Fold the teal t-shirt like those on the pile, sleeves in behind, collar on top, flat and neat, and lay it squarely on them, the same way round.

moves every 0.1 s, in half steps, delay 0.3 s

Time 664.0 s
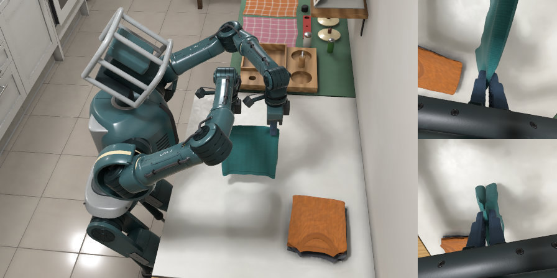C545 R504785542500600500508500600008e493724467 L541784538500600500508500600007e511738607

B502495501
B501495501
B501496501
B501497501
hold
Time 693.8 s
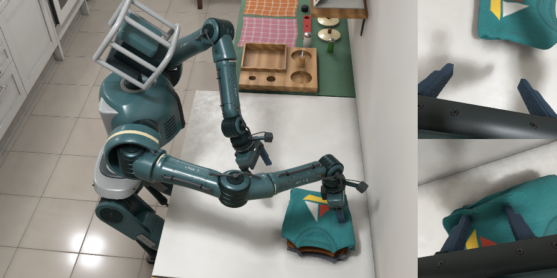C545 R593832493527596496481501402060e507772470 L533816518544588481464498407110e499720586

R490456501
R488458502
R492474501
hold
hold
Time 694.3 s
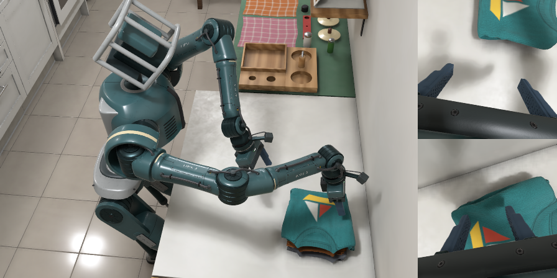C545 R591821493527596496481501402060e506766468 L533816518544588481464498407110e499720586

hold
R492486497500500500505 L495492511e508500517
R485470494500500498512 L491484523502502502500e517500536
R481456492500498498500 L490478532504504503500
R477452491500498498511 L488476534504504503500
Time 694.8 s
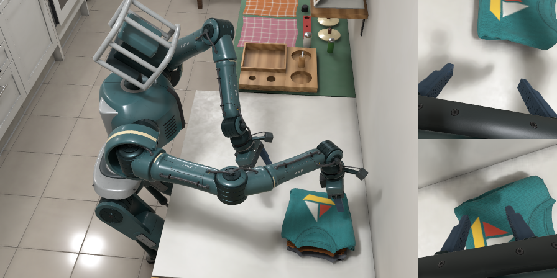C545 R590818493527596496481501402060e505764467 L533816519544588481464498407110e499720586

R474448489500498498500 L487472538504504503500
R472444487498498498509 L483470542504504503500
R472440487 L484468544504504503500
R472438487500498498509 L484470546504504503500
R470440488500496498500 L484470544504504503500
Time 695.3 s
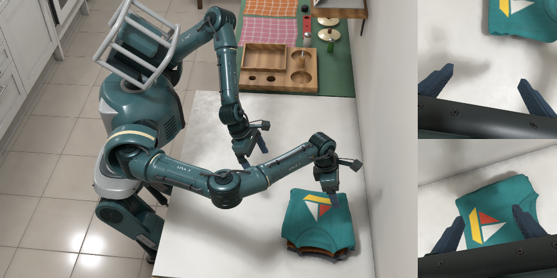C545 R584805490529596496482501402085e501759460 L530809528541589483461500408110e501717597

R472442487500498498507e479470480 L485470542504504503500
R474444489500498498500 L487470540506504503500
R475448491500498500505 L487474538504504503500
R479458491498498500500 L488478532504502503500e486488534
R485466494 L491482525504502503500e487490526
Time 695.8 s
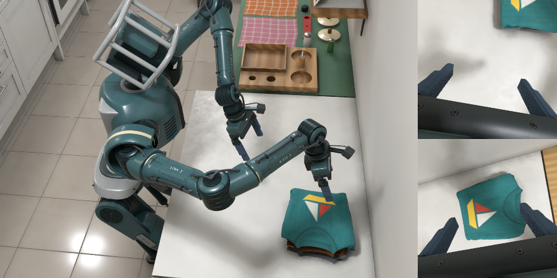C545 R576789487532595496484501401105e495752453 L525801540538591485457503410110e499712611

R492480497 L496490515
R496494499500500500500
hold
hold
R481500496500502502500
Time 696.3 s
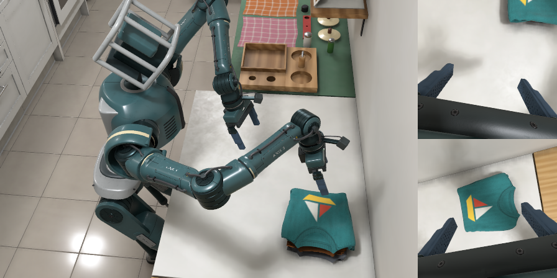C545 R572780485532595495486500401110e492747451 L523796547536592487455505411110e496710619

R461500493502502504500 L500500500
R444500489502502504500
R436500488502504504500
R430500487503504506500e459500463
R424500486503504508500e455498463
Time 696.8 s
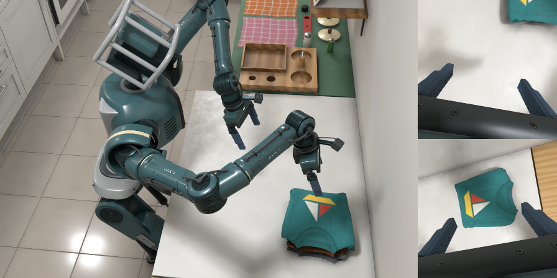C545 R566780484531595496485500401110e489748448 L523796547536592487455505411110e496710619

R422502486501504508500
R422502486501504508500
R426502487503504508500
R432500487503504508500
R442500489503504506500
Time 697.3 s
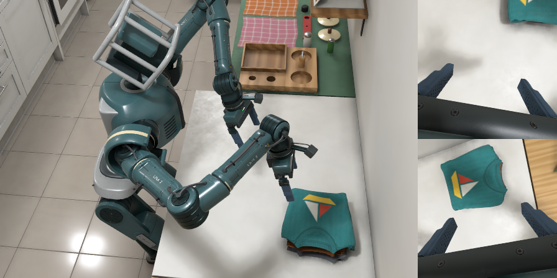C545 R546780480526597496481501402110e477749438 L523796547536592487455505411110e496710619

R455500492501504504500
R473500495501502504500
hold
hold
hold
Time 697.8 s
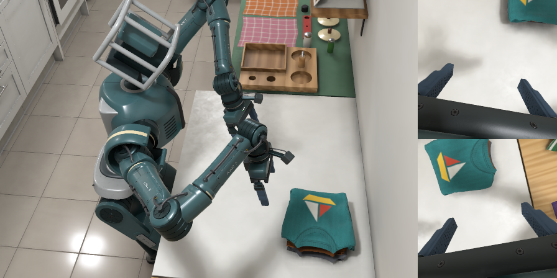C545 R531780478521598497477502403110e467751431 L523796547536592487455505411110e496710619

hold
hold
hold
hold
hold
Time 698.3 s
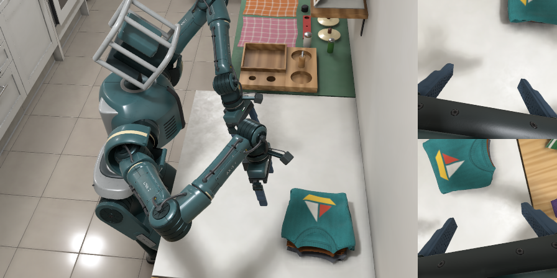C545 R530780477520598497477502403110e466751431 L523796547536592487455505411110e496710619

hold
hold
hold
hold
hold
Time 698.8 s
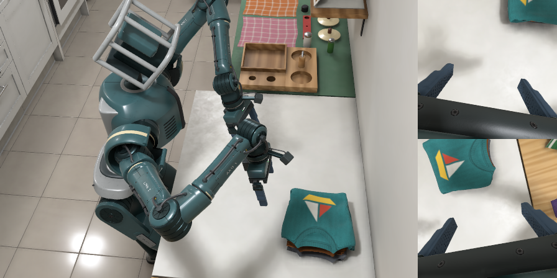C545 R530780477520598497477502403110e466752431 L523796547536592487455505411110e496709619

done
